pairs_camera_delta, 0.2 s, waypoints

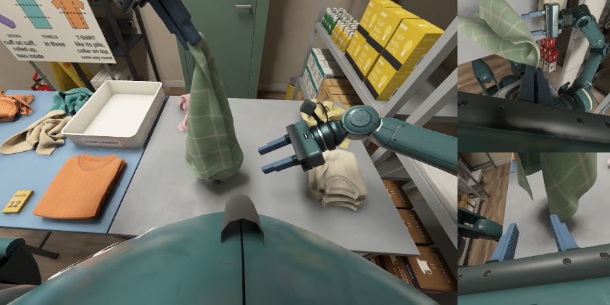R 92 17 464, -85 37 37, -3 -73 68, 51. L -59 -171 277, 55 69 47, 75 -16 -64, 2. Base. Head 3 51. Camera 1350, 0 -63 -78

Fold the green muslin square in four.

R: position x=-12 y=-4 z=+1 rotation rx=+1.5 ry=-4.9 rz=-4.4 grip=-4 | L: position x=+0 y=+0 z=+0 rotation rx=-0.1 ry=+0.0 rz=-0.1 grip=-1 | base forward=+0 left=+0 turn_left=+0.0
